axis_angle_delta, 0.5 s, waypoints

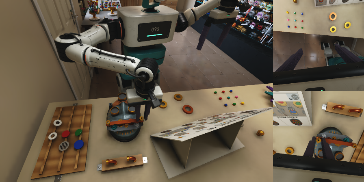R 505 -221 120, 0 0 -100, -20 -98 0, 25. L 330 241 314, 0 0 -100, 0 -100 0, 128. Base. Camera 791 -383 610, -65 29 -70, 38 93 4

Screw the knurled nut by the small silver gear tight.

right position: 0.0 0.0 0.0; rotation: 0.00 0.00 1.00 61.6
left position: 0.0 0.0 0.0
base: 0.0 0.0 0.0
